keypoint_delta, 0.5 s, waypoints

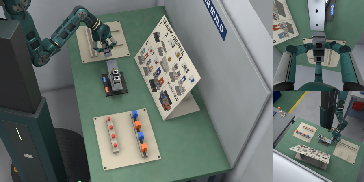R -118 1405 1341, 16 98 14, -94 11 32, 34, tips 0 -25 152, 24 14 152, -21 12 151. Base. Camera 1548, 2 80 60, 100 -2 0

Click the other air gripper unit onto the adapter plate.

R549514460448512472475500462t500534480i459475468m536479472 B500500500
